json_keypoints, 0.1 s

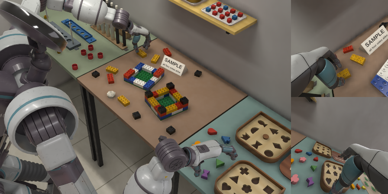R 599 -497 187, 37 -4 -93, 92 -11 37, 119, tips 21 -14 152, 30 130 154, 6 130 155. L 785 454 51, 1 0 -100, -99 -17 0, 40, tips 21 -28 153, 30 -88 155, 6 -89 155. Base. Camera 4 -1107 1281, 34 65 -68, 89 -46 -1
{"right": {"points": [553.9, -491.7, 298.4, 534.6, -489.3, 161.1, 662.5, -504.5, 213.2], "thumb": [21.3, -13.6, 151.9], "index": [29.9, 129.6, 153.6], "middle": [5.8, 130.3, 154.5]}, "left": {"points": [784.8, 454.2, 170.6, 755.6, 448.7, 50.5, 815.2, 458.8, 50.8], "thumb": [21.1, -27.7, 153.4], "index": [30.2, -88.3, 154.9], "middle": [5.7, -88.7, 154.6]}, "base": [0.0, 0.0, 0.000]}

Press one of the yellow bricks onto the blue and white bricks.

{"right": {"points": [553.8, -491.8, 298.2, 534.5, -489.3, 160.9, 662.5, -504.6, 213.1], "thumb": [21.2, -13.5, 151.9], "index": [30.0, 129.5, 153.6], "middle": [5.7, 130.2, 154.5]}, "left": {"points": [785.1, 453.7, 170.4, 755.8, 448.6, 50.2, 815.6, 458.7, 50.5], "thumb": [21.3, -27.2, 153.7], "middle": [5.7, -88.8, 154.6]}}
